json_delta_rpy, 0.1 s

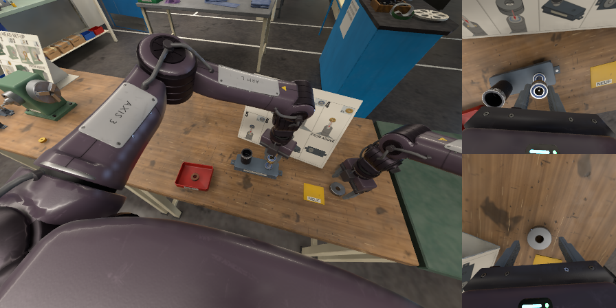R 476 -337 890, 0 0 -100, -94 -34 0, 80. L 489 -48 956, 0 0 -100, -34 -94 0, 34. Base. Camera 125 16 1478, 54 15 -83, 26 -96 0

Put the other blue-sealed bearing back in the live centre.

{"right": {"position": {"x": 0.5, "y": -0.2, "z": -6.4}}, "left": {"position": {"x": 0.0, "y": -0.4, "z": -10.6}, "grip": 0.00}}
